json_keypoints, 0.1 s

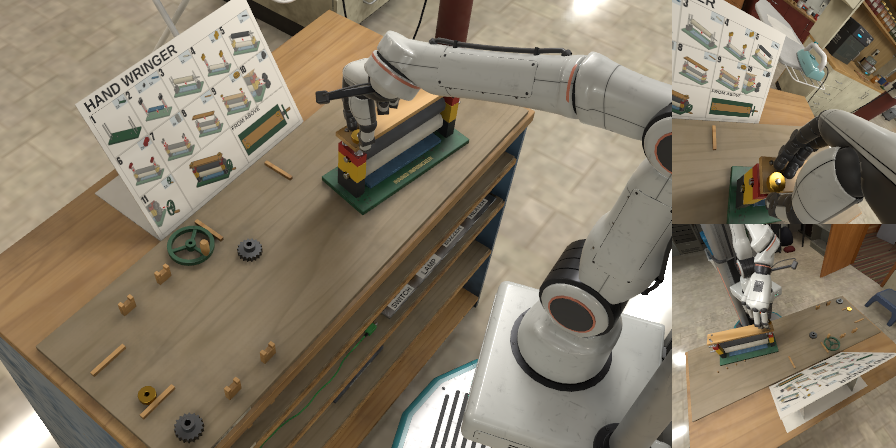R 491 -209 192, -1 0 -100, 51 -86 0, 32, tips 21 41 177, 33 95 178, 9 93 178, -14 57 94, -30 56 85. Camera 212 754 1172, 20 -59 -78, -94 -33 1
{"arm": {"points": [492.4, -208.1, 311.8, 478.1, -186.2, 191.9, 504.4, -231.0, 191.8], "thumb": [21.0, 40.5, 177.0], "index": [32.5, 94.9, 178.1], "middle": [9.4, 92.5, 178.1], "ring": [-13.9, 57.0, 93.9], "little": [-30.1, 55.7, 84.8]}}

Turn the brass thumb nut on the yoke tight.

{"arm": {"points": [493.0, -206.5, 310.8, 482.2, -190.6, 190.8, 504.3, -222.3, 190.8], "thumb": [21.5, 46.7, 177.1], "index": [33.4, 85.7, 178.6], "middle": [9.2, 86.3, 178.1], "ring": [-14.0, 56.5, 93.5], "little": [-29.7, 55.6, 84.8]}}
